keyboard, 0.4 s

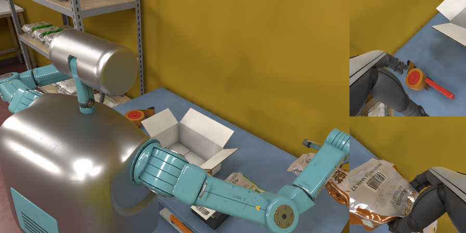R 542 698 703, 0 100 0, 74 0 67, 62, tips 15 4 124, 21 81 126, 5 82 125. L -281 689 1156, 0 100 0, -68 0 -73, 96, tips 15 12 123, 21 -106 124, 4 -106 125. Base. Camera 1707, 1 56 83, 100 -2 0

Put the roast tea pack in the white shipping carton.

R> a48 r40 w31 x15
